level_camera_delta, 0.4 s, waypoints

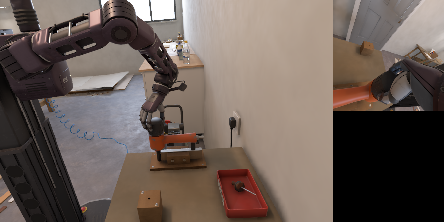R -69 350 653, -1 100 0, -68 -1 -73, 48, tips 12 9 105, 18 69 105, 3 70 105, -11 66 102, -23 67 92. Base. Camera 524, -4 41 91, 100 9 0

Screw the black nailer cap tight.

R498500498500577499485t503534492i499480497m500486498r501494499l500497500 B500500500
